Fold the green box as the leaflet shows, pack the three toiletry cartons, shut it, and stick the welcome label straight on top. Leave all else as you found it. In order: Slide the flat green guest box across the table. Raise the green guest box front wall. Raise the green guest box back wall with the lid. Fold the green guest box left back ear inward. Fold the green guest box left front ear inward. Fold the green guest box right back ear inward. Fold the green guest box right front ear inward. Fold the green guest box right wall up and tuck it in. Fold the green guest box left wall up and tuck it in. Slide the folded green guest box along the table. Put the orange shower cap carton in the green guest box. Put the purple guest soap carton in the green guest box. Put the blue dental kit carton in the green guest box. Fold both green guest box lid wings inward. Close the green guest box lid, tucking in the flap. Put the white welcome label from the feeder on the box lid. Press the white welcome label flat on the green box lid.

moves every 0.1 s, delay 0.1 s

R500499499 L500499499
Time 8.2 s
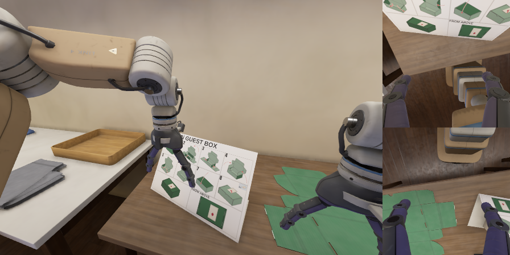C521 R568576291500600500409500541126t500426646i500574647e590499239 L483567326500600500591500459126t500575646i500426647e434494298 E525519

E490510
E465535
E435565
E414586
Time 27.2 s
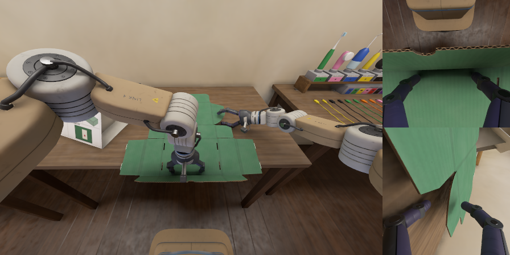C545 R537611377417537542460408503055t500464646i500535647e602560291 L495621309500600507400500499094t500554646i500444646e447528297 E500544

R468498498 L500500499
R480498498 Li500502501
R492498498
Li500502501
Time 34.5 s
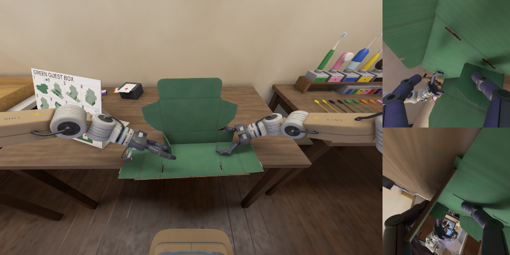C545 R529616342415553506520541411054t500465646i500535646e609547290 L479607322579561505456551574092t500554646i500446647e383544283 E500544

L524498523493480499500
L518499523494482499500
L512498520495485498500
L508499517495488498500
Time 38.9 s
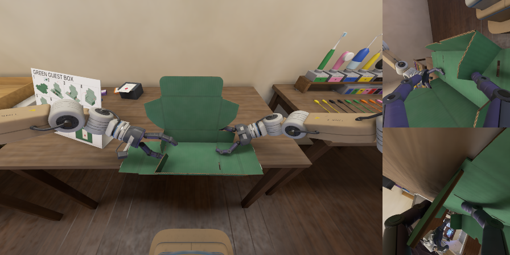C545 R529616342415553506519541411054t500464646i500536646e609547290 L480598316586550488450587507092t500555646i500446647e381545281 E500544

L524508477500507500500
L516509478500506500500
Ri500507501 L510508481500505499500
L505505488
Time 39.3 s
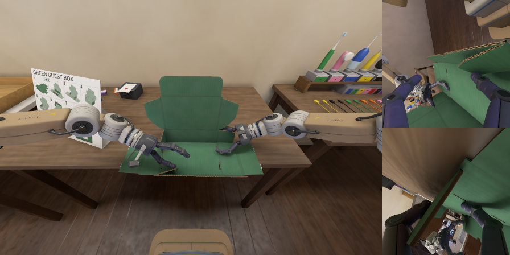C545 R529616342415553506519541411054t500464646i500535647e609547290 L489602307584550480451586512090t500553646i500446647e387547286 E500544

L502501495500501500500
hold
L498498502500499500500t500501500
L486491515500495500500
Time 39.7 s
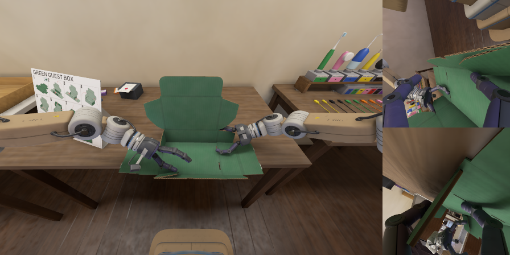C545 R529616342415553506519541411054t500464646i500535647e609547290 L490603305584550478452587513090t500552646i500446647e388548287 E500544

L472485528500490500500
L459486527498487499500t500501500
L454492519495486498500e473495475
L457494511487485496500
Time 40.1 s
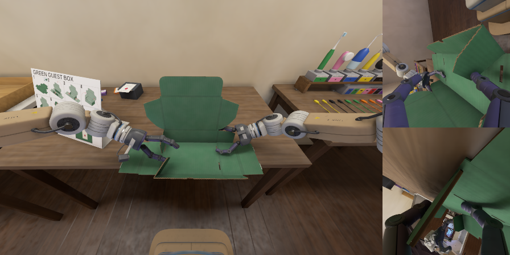C545 R529616342415553506519541411054t500464646i500535647e609547290 L477598315587549490451587504091t500553646i500446647e381546281 E500544

L465493506479484493500
L472493503474484492500
Ri500507500 L480492502472485491500
L491491501471487491500
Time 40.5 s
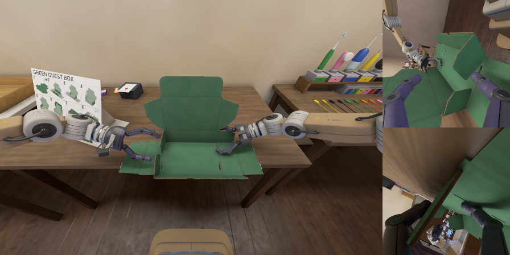C545 R529616342415553506519541411054t500464646i500535647e609547290 L463596318592539497462587467091t500554646i500446647e372548271 E500544

L502491500470489490500
L507491500470490490500
L509491499470490490500
L513496495470491490500
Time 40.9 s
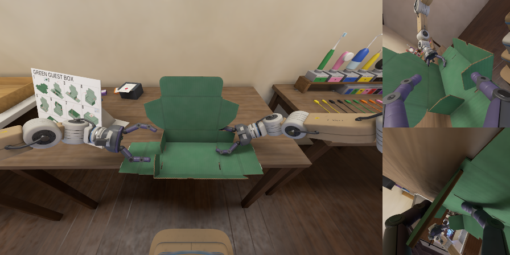C545 R529616342415553506519541411055t500464646i500536646e609547290 L463592319597524499482567428091t500554646i500446647e370554268 E500544

Rt500504499i500506501 L518502489470493489500
L523509484470495488500
L526513481471496488500e509527499
Ri500506502 L518509487482498492500
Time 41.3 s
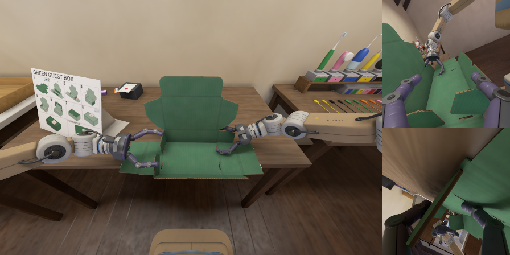C545 R529616342415553506519541411055t500464646i500536646e609547290 L472593314600508500498531405091t500554646i500446647e372563266 E500544

hold
hold
hold
Rt500504500
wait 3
R501505498503501499500 L505505502
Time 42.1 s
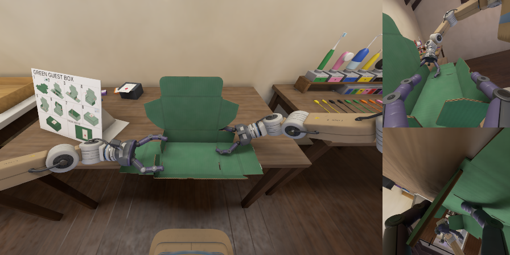C545 R529616342415553506519541411054t500464646i500535647e609547290 L475595312600503501500521402091t500554646i500446647e373567266 E500544

R501505497505501499500 L509511505500501501500
R501504497507501499500 L508512506
R501504498507501499500t500505499 L503509507500501500500
L500505510
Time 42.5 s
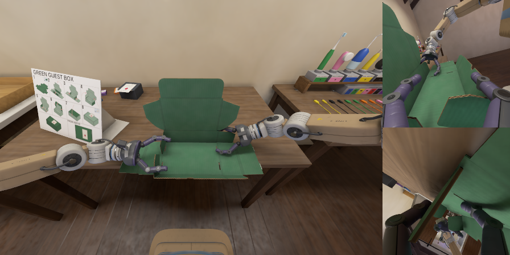C545 R529616341415552509519546413054t500464646i500535647e610546289 L477599315600504500499521402091t500554646i500446647e376569268 E500544

Ri500507501 L500501514
L500501517
Rt500504499 L500502518
Ri500507501 L500504517
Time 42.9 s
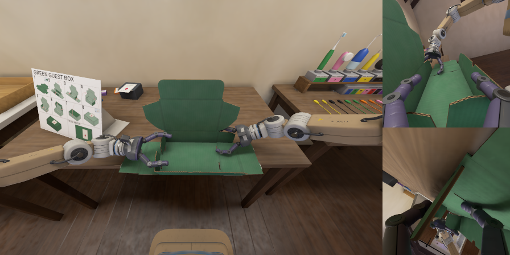C545 R529616342415552510519547414054t500465646i500535647e611546290 L477600321600504499498520402091t500554646i500446647e379570272 E500544

L500506515499499500500
L500510509491499500500
L500514503483499500500
Rt500503499 L500514499486499500500
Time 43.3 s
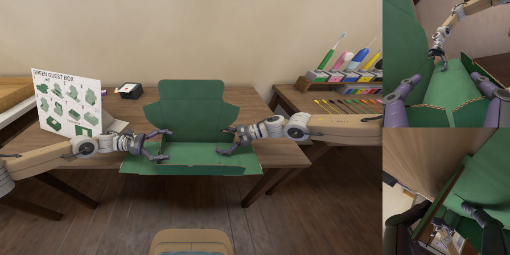C545 R529616341415552510519547414054t500465646i500535647e611546289 L477602326600504499499510400090t500553646i500446647e383571275 E500544

L501511496494499499500t500502500
Rt500503500 L504510495
Rt500502500 L506510496
Lt500503500
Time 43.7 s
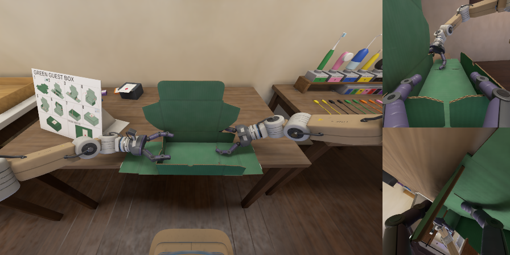C545 R529616342415552510519548414053t500465646i500535647e611546290 L478604327600504499499500400089t500552646i500446647e384573276 E500544

Lt500503499
Ri500508501 L500510496
Rt500501500
Lt500503499
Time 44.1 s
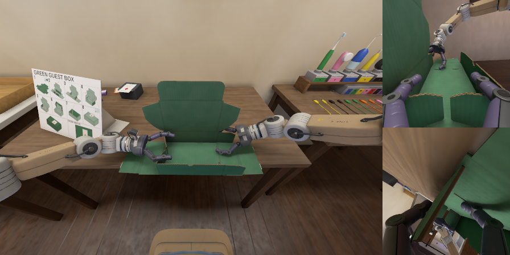C545 R529616342415552511519548414053t500465646i500535647e611546290 L479604327600505500500500400090t500553646i500446647e385573276 E500544

R501504499500501499500
R505496500491502500500t500501500
R510488501481504501500 Li500501500
R512485502476508501500i500503500 Lt500503500
R513489501473512501500t500499500i500496499
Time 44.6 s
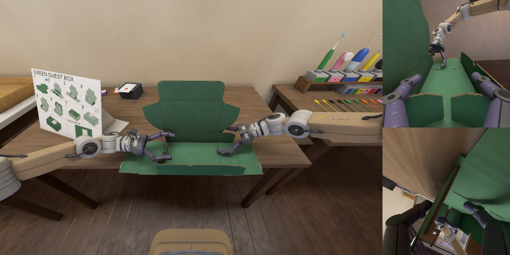C545 R531614341415553506517536408059t500466646i500541648e611545289 L479603327600505500500500400091t500554646i500446647e384573276 E500544

R514492501472514501500i500494499
R514494501472514501500
R515495501472514500500t500499500i500497500
R515496501472515499500i500498500
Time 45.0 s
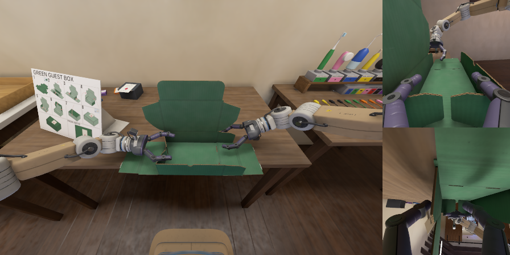C545 R537610342415553500498497400055t500465646i500537647e612545289 L479604326600505500500500400091t500555646i500447647e384573276 E500544

R514497500474515497500 Lt500501500
R512499496478514496500
R507499483485510496500 Li500501499
R501499468492506497500
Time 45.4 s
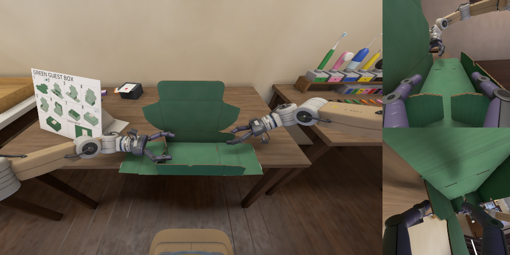C545 R543610342417555498477462411054t500464646i500535647e613545288 L479604326600505500499500400091t500554646i500447647e384573276 E500544

R492499462496505498500
R484499464496505498500
R474500471495505498500e505497495 Li500499500
R466500479495505498500e496500504
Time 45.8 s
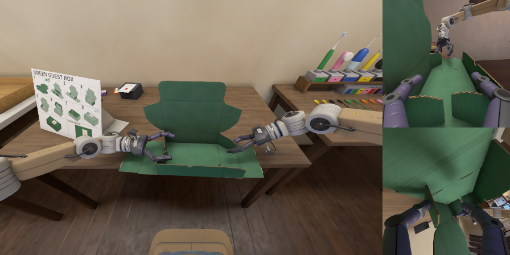C545 R540610329419558501467455417055t500463646i500535647e622544280 L479604326600505499499500400089t500554646i500448646e384573276 E500544

R462499490495505498500t500502500e487503513 Lt500501499i500498501
R460499499495506498500e481504517
R462498509494511499500e479504518
R464497517493517500500
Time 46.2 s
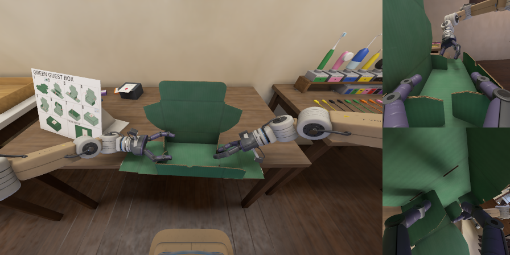C545 R526610324421561503459450424055t500464646i500535647e618544284 L479603326600505499499500400090t500553646i500446647e384573276 E500544

R471498522492520501500
R479497523492520501500
R486498521493518502500 Lt500503500
R489498519495516502500
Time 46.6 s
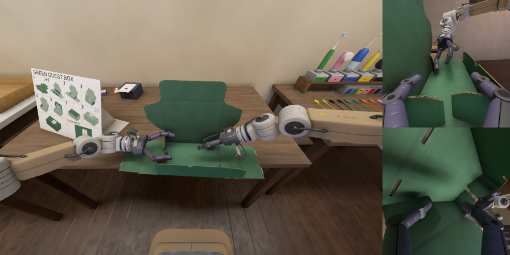C545 R514610332423562516442442443053t500465646i500535647e610546290 L479603326600505499499500400090t500553646i500446647e384573276 E500544

R494498511497509501500 Li500501500
Rt500499500
Rt500498500
R502499498502498500500
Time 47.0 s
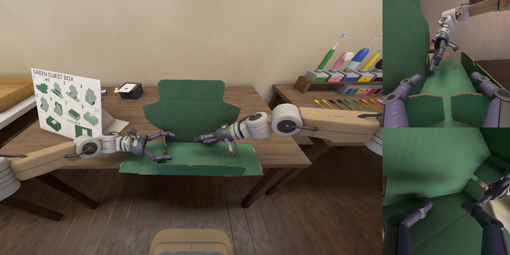C545 R511609338425562523435438456053t500466646i500535647e608548291 L479603327600505500500500400092t500554646i500446647e384573276 E500544

R510500486505489499500t500497500
R519500473509478498500 Li500502500
R528500469511473498500
R534500472510475499500e519491487
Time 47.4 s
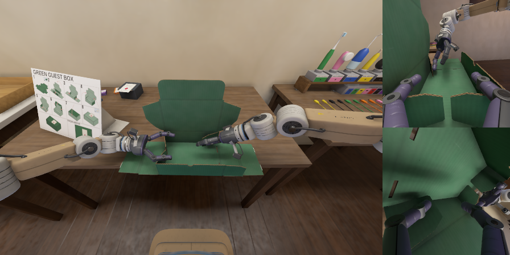C545 R515609332423561516442442442055t500464646i500535647e611547289 L479603326600505500500500400091t500554646i500446647e384573276 E500544

R539499480505484501500e522492482
R541496485498495503500t500501500e524496479
R538493487488506505500e525500475
R529490488482513506500e521500478
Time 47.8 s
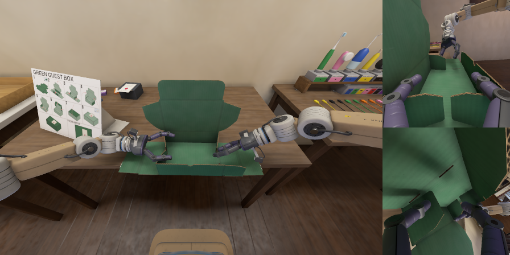C545 R530609323420560503457447427055t500463646i500535647e621544281 L479603326600505500500500400090t500554646i500447646e384573276 E500544

R516493492486510504500e512501486
hold
R500499499498500500500
hold
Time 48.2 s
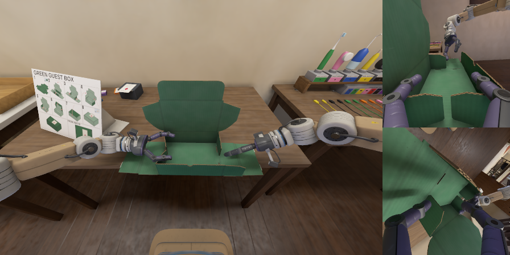C545 R538607321417556503453433443055t500464646i500535647e627545274 L479604327600505500500500400090t500554646i500447646e384573276 E500544

Lt500502499
R499499499
hold
Li500501501
R499500500
Lt500503500
hold
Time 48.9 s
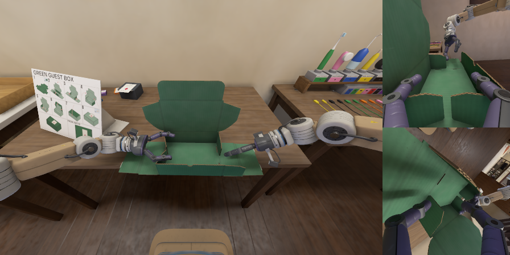C545 R538607321417556503453432444055t500464646i500535647e627545275 L479604327600505500500500400090t500553646i500447647e384573276 E500544

Li500501500
hold
R506496496495504501500
R517492491486511503500
R525489488479516505500
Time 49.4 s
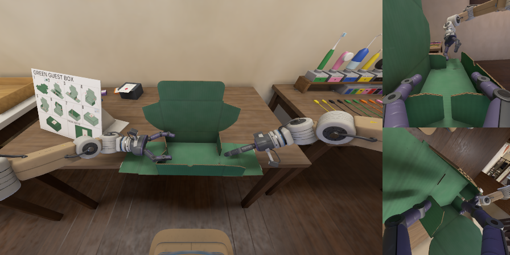C545 R539607320417555503452431446055t500464646i500535647e628545274 L479604327600505500500500400091t500554646i500447647e384573276 E500544

R527488487477517506500
R526491479477518506500
R526496466477518504500
R515503459482514503500
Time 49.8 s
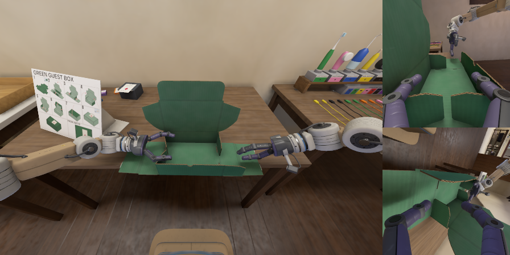C545 R550603314414551507449416484055t500464646i500535647e636545261 L479604327600505500500500400091t500554646i500447647e384573276 E500544

R497509463490507501500 Li500500499
R479511476 L499510496500500498500
R466508492 Lt500502500
R468504508500498500500
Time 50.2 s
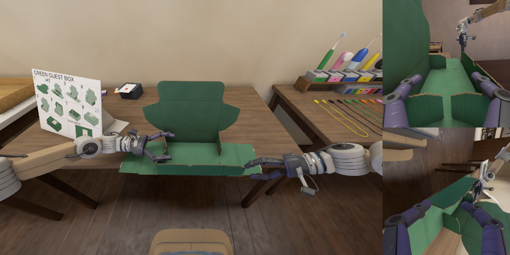C545 R550606301414550510450414506055t500464646i500535647e640547250 L479604327600505499499500400091t500554646i500447646e384573277 E500544

R483501523500497500500e487501532
R493500533500495500500e484497535
R494500537500493500500 Lt500501499
R487501535501492500500
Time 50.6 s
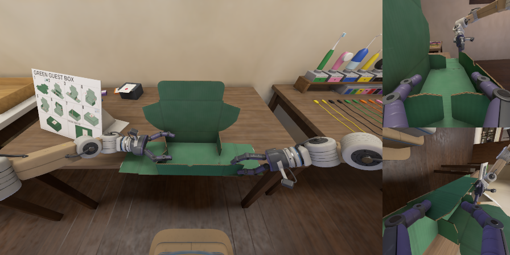C545 R542608308414550506450413504055t500464646i500535647e635548263 L479604327600505499499500400091t500554646i500447646e385573277 E500544

R478500531501492500500 Li500500501
R469500523501491500500
R463499514501491500500 Lt500503500
R462499502500492500500 L498510496
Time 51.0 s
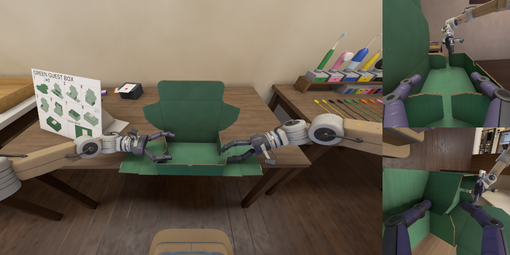C545 R534608321413550495450413497054t500464646i500535647e623548279 L479604327600506499499500400090t500553646i500446646e384573276 E500544

R463499491500493499500 Li500502500
R467500483501492499500
R472500478501492500500
R480499476500493500500
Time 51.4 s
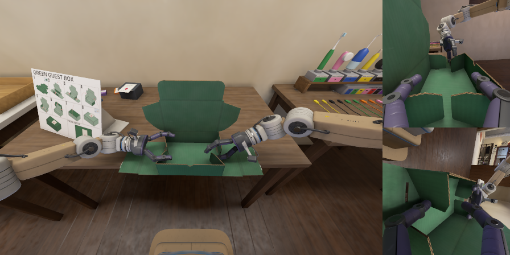C545 R519608318415550484450414491054t500464646i500535647e613549287 L479604327600505499499500400090t500554646i500447647e385573276 E500544

R487498477500495500500
R491499483500496500500
R496499491t500500501
R499499497e498497502
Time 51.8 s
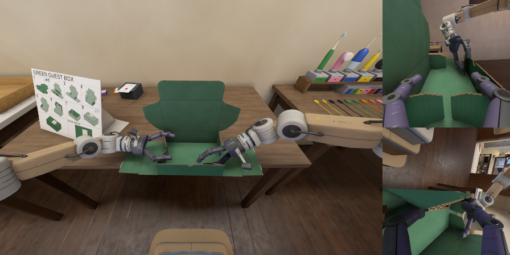C545 R512608310417550478451414487055t500464646i500535647e611550289 L479604327600505499499500400090t500554646i500447647e385573276 E500544

hold
R506499507500502501500
R517499522500507500500 Li500500501
R528499528500510500500t500500499
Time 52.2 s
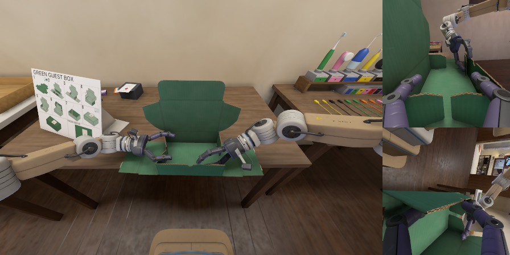C545 R513608310416550478452413487055t500464647i500535647e611549289 L479603326600505499499500400090t500554646i500447647e385573276 E500544

R537499523500511500500
R544498514500511501500 Li500501500
R547497503500510503500
R547496495500508504500
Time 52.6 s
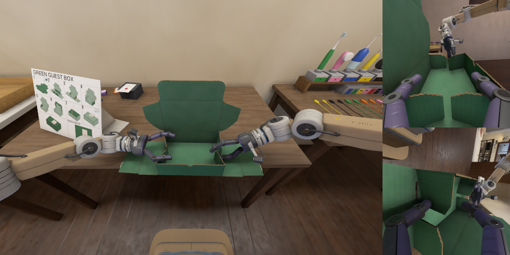C545 R528608320414550491451413494054t500464646i500535647e620549282 L479603326600505499499500400091t500554646i500446647e385573276 E500544

R547496492500507505500 Lt500503499i500500499
R537496493500506504500e519496476
R517497496e508497489
hold
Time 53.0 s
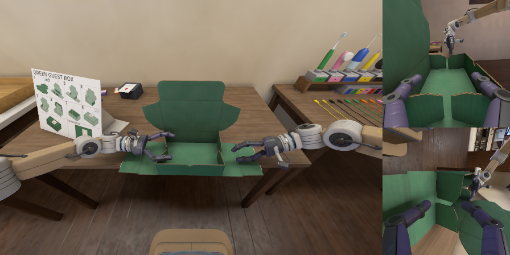C545 R546607319410544501456410500055t500464646i500535647e631549269 L479604327600506499499500400091t500554646i500447646e384573276 E500544

hold
hold
Lt500502500
hold
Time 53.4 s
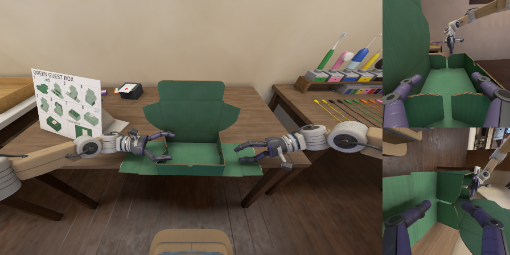C545 R547606319410544501456410500055t500464646i500535647e631549268 L479604327600505499499500400091t500554646i500447646e384573276 E500544

R503499499t500506500i500494500
R521502494500503503500t500512500i500488500
R540505489500506505500t500512500i500488500 Lt500501500i500500501
R550506487500507506500t500503500i500494499
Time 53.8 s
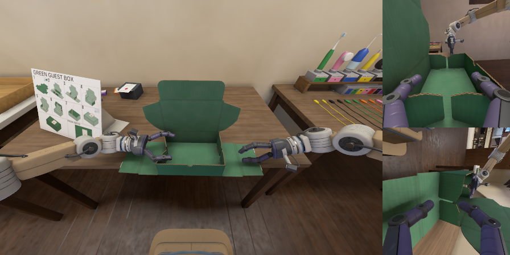C545 R553607317409542504458409501040t500472646i500528647e633549265 L479604327600505499499500400091t500554646i500447646e385573276 E500544

R551508487501507506500t500512496i500482494
R550515487501507507500t500504499i500494498
R543522488501506508500t500511497i500486496 Li500502500
R523528493501503507500t500496502i500507503 Lt500502499
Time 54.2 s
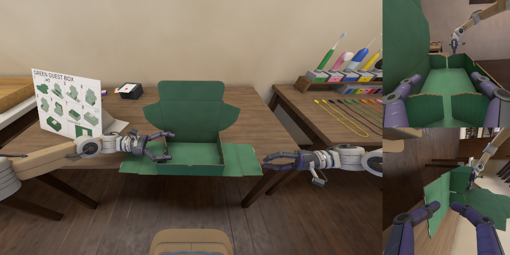C545 R574612313406533514468405504018t500481644i500516644e639551253 L479604327600506499499500400091t500554646i500446647e384573277 E500544

R504529497501501506500i500507503
R496519499
R497506499500500501500
hold
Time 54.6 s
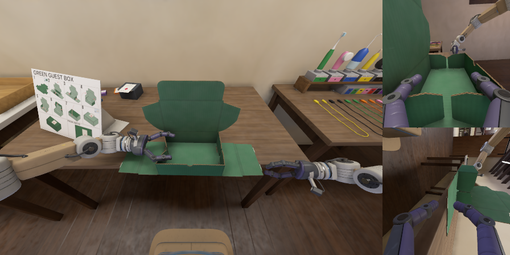C545 R578622311405526515475403504027t500478646i500521646e637559254 L479604327600506499499500400090t500553646i500447647e384573276 E500544

Lt500503500
R496498500t500504500i500495500
R484499500
R470499501t500504500
R464499501t500504500i500495500
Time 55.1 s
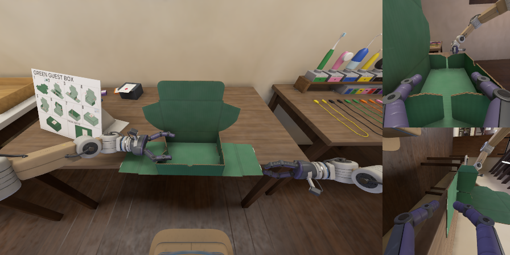C545 R575622312404526515475403504022t500480646i500519646e636559254 L479604327600506499499500400091t500554646i500447647e384573276 E500544

R465499501500500499500t500504500i500495500e496501509
R478499500t500504500
R492498500t500504500i500495500
Rt500504500i500495500
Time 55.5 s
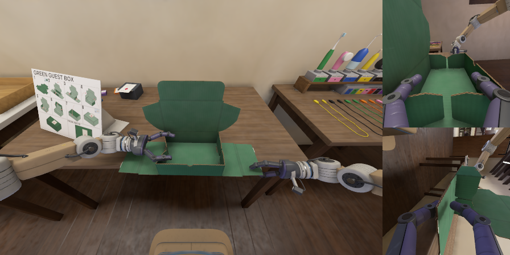C545 R562622312405526515474403504012t500485646i500514646e635560257 L479604327600505499499500400091t500554646i500447647e385573276 E500544

R499496499500500498500t500504500i500495500
R496484500498500490500t500504500i500495500
R493470500497500481500t500504500i500495500
R489463499496500477500t500501499i500498499
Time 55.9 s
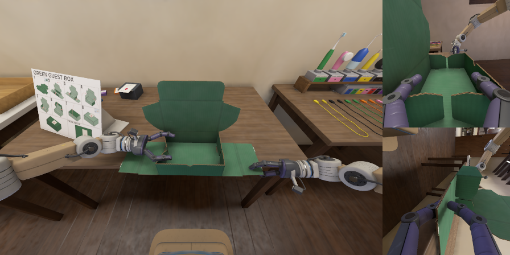C545 R561620312406532515469405505003t500489646i500508647e636557256 L479604327600506499499500400091t500554646i500447647e384573276 E500544

R485463499496499475500t500504498i500495497
R480465500496498475500t500507497i500491495 Lt500501499i500500499
R477468500496497475500t500508497i500489495
R473471501496495475500t500508496e476468545
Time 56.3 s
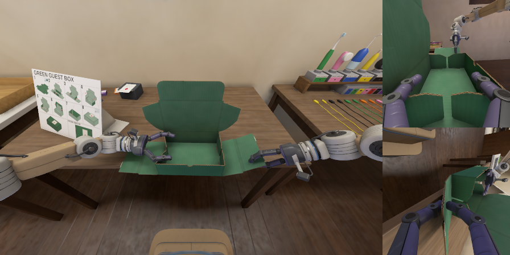C545 R556606312423562512439422509000t500490646i500506645e638544257 L479604327600505499499500400091t500554646i500447647e384573277 E500544

R469474501497495476500t500508497e464462551 Li500499500
R464479501498495476500 Lt500502500
R459485501498495477500
R455492501498494480500
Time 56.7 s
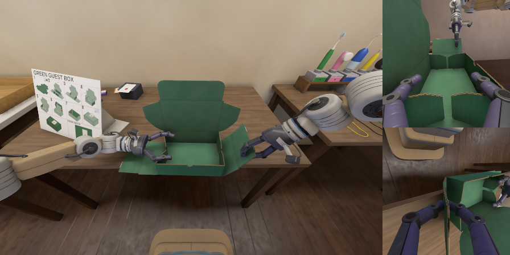C545 R546597313448585505415448507000t500491645i500505645e625530276 L479604327600506499499500400090t500553646i500447646e384573277 E500544

R455499501498495483500 Lt500502500
R471503500499497490500t500504499 Li500500501
R487504499
Rt500500501i500485493
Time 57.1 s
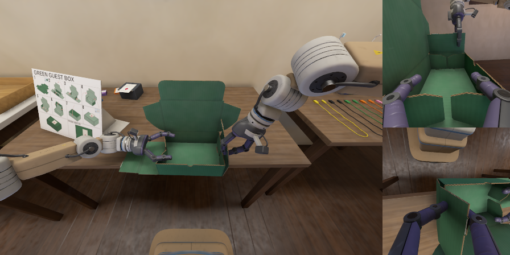C545 R532594313470595501405470502000t500496643i500510647e602519291 L479604327600505499499500400090t500553646i500447646e385573277 E500544

hold
Lt500503500i500501500
hold
R499504499499500501500t500499501i500488495
R500502499500500508500t500500501i500496498 Li500501500
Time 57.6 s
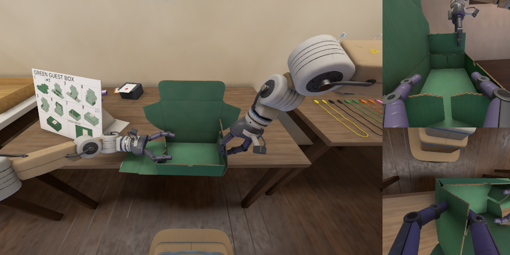C545 R531594313470595501405470501000t500496643i500510647e601519291 L479604327600505499499500400091t500554646i500446647e385573277 E500544

R500499499501501515500t500499500i500501500
R498495499502501519500t500497500i500503500 Li500501500
R494491499503501521500t500495500i500504500
R493488500503502525500t500481501i500517499
